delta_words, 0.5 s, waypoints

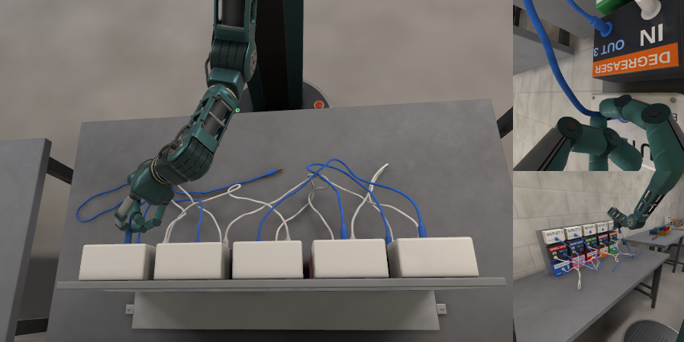R -360 749 146, -59 50 -63, 49 -40 -78, 16, tips 0 29 106, 9 5 149, -9 5 148. Base. Camera 1799, -11 94 32, 99 11 0

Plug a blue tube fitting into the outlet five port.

R up 1 near 24 tipaway 0 open 6t500500500i478487483m522487483 B500500499
